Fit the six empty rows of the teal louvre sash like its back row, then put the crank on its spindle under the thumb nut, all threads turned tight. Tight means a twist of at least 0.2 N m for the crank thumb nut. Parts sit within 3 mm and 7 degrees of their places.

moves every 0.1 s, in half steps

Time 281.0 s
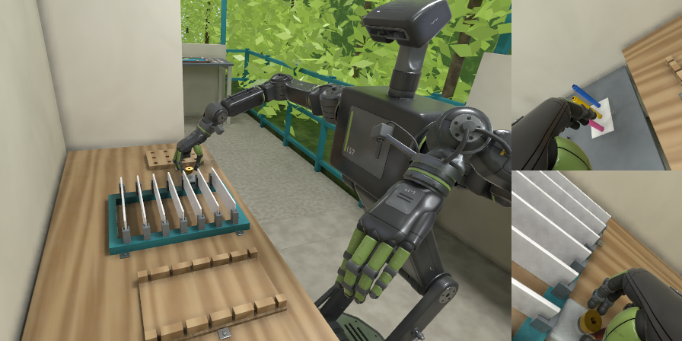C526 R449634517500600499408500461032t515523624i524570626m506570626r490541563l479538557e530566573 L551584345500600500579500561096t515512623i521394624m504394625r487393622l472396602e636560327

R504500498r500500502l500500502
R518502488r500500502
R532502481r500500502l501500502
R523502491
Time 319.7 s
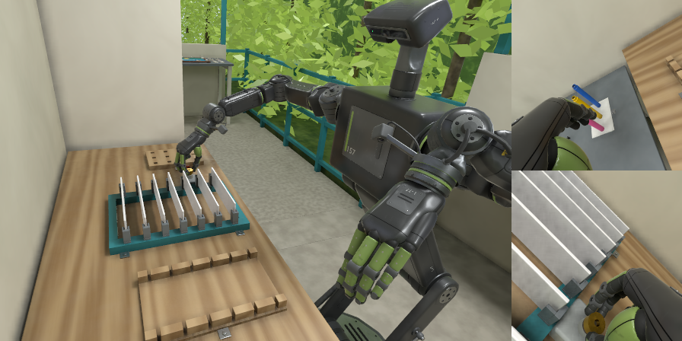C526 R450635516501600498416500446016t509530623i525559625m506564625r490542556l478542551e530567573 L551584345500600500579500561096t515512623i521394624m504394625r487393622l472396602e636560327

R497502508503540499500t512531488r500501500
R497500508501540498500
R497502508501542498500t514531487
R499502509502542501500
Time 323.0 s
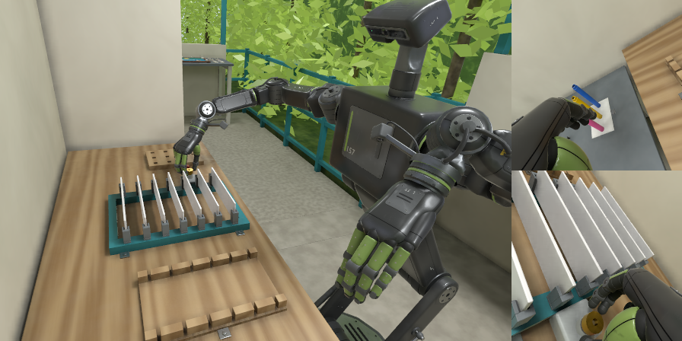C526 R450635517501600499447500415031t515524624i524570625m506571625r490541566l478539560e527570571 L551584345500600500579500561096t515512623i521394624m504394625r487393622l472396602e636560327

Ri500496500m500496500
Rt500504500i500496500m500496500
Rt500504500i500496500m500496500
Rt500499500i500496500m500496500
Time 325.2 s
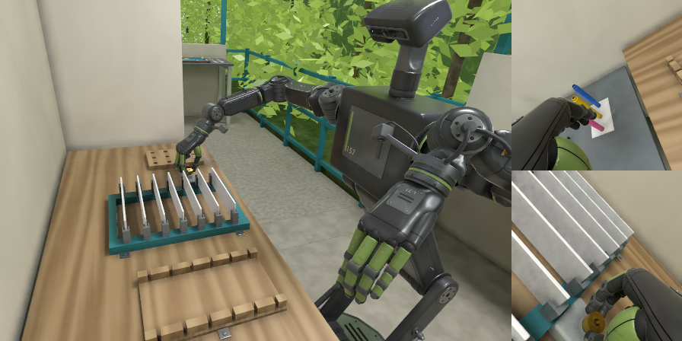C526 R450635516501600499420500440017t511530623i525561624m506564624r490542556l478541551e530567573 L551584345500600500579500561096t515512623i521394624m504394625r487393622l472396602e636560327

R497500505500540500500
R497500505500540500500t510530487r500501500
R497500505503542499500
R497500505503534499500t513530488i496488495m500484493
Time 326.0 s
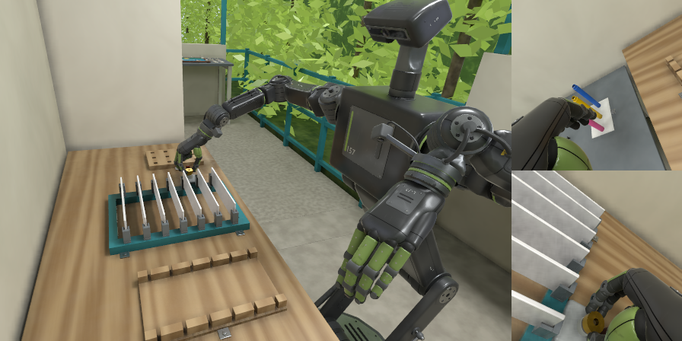C526 R450635516500600498404500471016t508531623i524561624m507564624r490543556l478542551e530568573 L551584345500600500579500561096t515512623i521394624m504394625r487393622l472396602e636560327

Rt509516496i498493498m499492497
R501500503t499500500i500499500m500499500
Rt500498500i500502500m500502500
Rt501496500i500504500m500504500
R501502503t504491500i500509500m500508500r500499502l500499501
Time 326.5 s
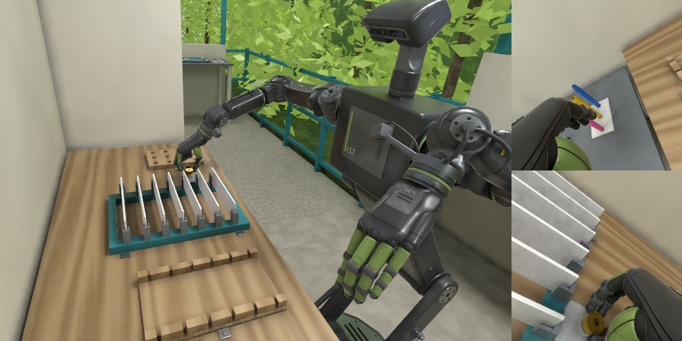C526 R449635516500600499404500472022t507528623i525564625m506567625r490543556l478542551e530568573 L551584345500600500579500561096t515512623i521394624m504394625r487393622l472396602e636560327

Rt506491500i499510500m500508500r500500504l501497503
Rt506495501i499507501m500503501r500499504l501498505
Rt504499501i499502501r500497504
Rt503501501r500497504l500500502
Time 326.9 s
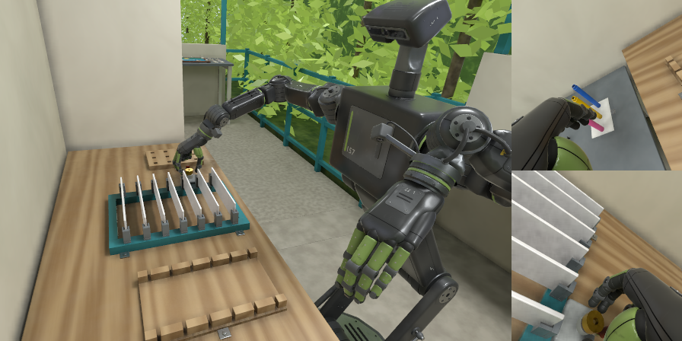C526 R450636517500600499404500472037t513520624i524573625m506573625r490542560l479539555e530568573 L551584345500600500579500561096t515512623i521394624m504394625r487393622l472396602e636560327

R500496500i500499500m500499500r500499504l500501503
R500490500t501501500r500500504
R503478499r500500502l500500503
R506466499r500500502
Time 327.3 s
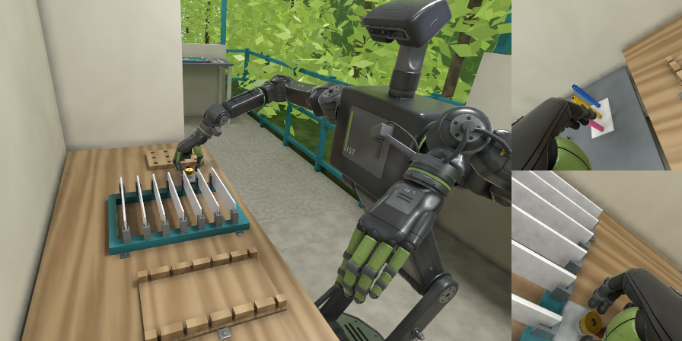C526 R450633517500600499404500472035t515522624i524572625m506572626r490540565l478540558e530567573 L551584345500600500579500561096t515512623i521394624m504394625r487393622l472396602e636560327

R508448496500502500500
R512432493l501500501
R514420493500504500500
R517412492500506500500
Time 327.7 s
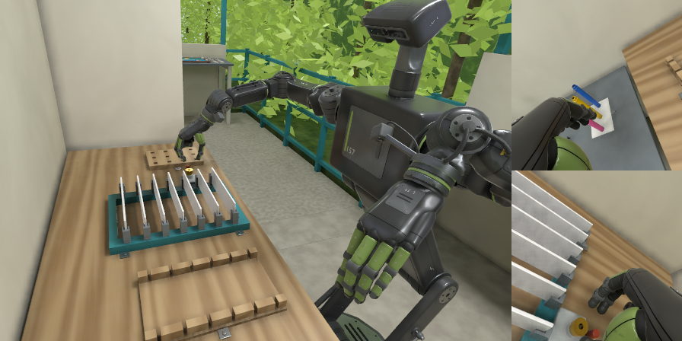C526 R452619516500600499403500474035t515522624i524572625m506572626r490540566l479539560e533564575 L551584345500600500579500561096t515512623i521394624m504394625r487393622l472396602e636560327

R520408492
R520406492498504499500
R521410490499506497500
R525416488501506498500
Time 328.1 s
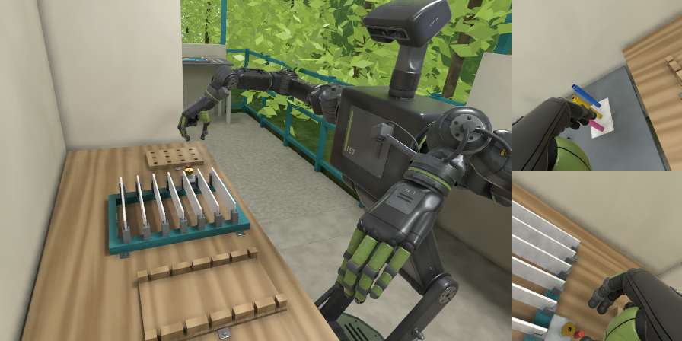C526 R456599514500600499402500479035t515522624i524572625m506572626r490540566l479539560e534562575 L551584345500600500579500561096t515512623i521394624m504394625r487393622l472396602e636560327

R536428483500504500500
R549444480500504500500
R564464473501506498500
R578482466501506498500
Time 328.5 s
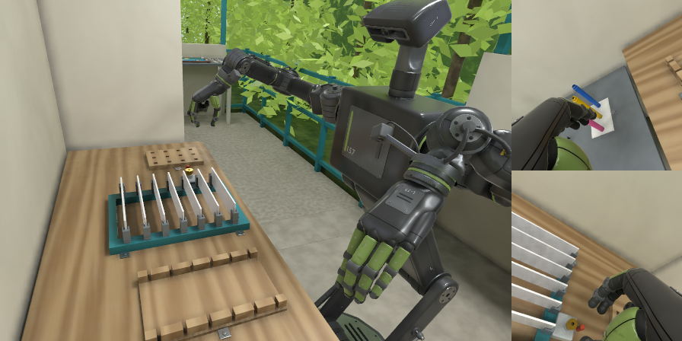C526 R467586510500600499402500483035t515522624i524572625m506572626r490540566l479539560e534561575 L551584345500600500579500561096t515512623i521394624m504394625r487393622l472396602e636560327

R581494465500506500500
R576500469
R560500475499504497500
R540500484
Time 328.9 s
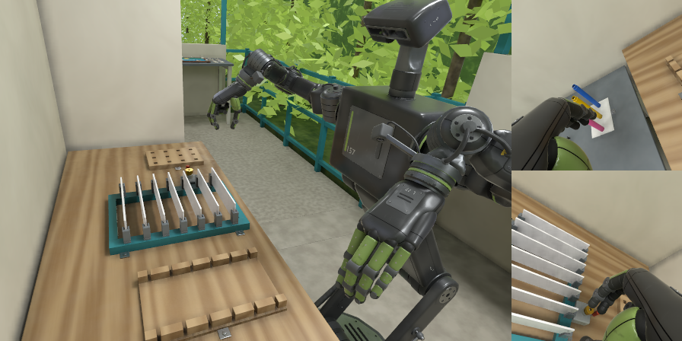C526 R483586503500600499401499486035t515522624i524572625m506572626r490540566l479539560e536560576 L551584345500600500579500561096t515512623i521394624m504394625r487393622l472396602e636560327

R522502488
hold
R501500498500500500500
hold
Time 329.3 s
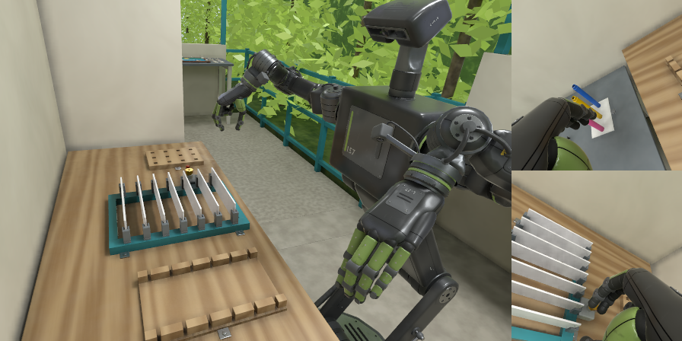C526 R486586502500600499401500487035t515522624i524572625m506572626r490540566l479539560e535560576 L551584345500600500579500561096t515512623i521394624m504394625r487393622l472396602e636560327

hold
hold
hold
hold
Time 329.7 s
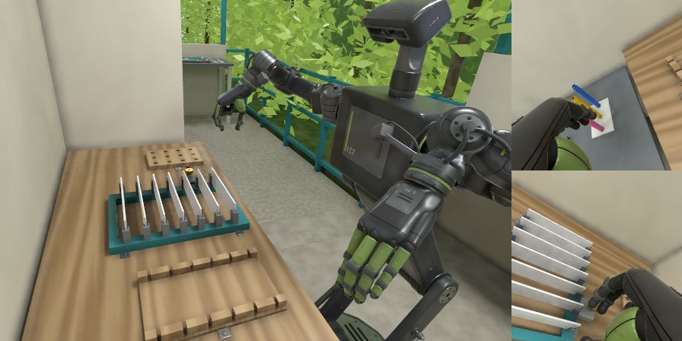C526 R485586502500600499401500487035t515522624i524572625m506572626r490540566l479539560e535560576 L551584345500600500579500561096t515512623i521394624m504394625r487393622l472396602e636560327

hold
hold
hold
hold
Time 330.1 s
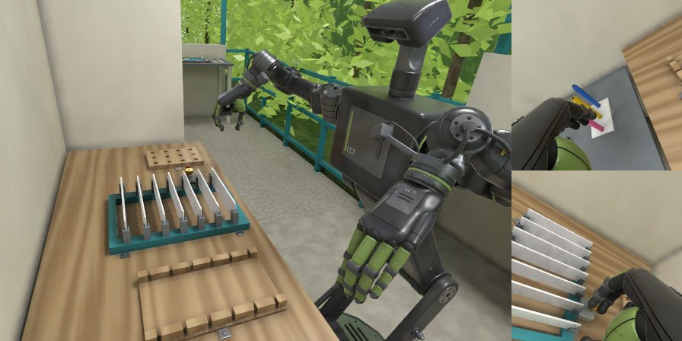C526 R485586502500600499401500487035t515522624i524572625m506572626r490540566l479539560e535560576 L551584345500600500579500561096t515512623i521394624m504394625r487393622l472396602e636560327

done
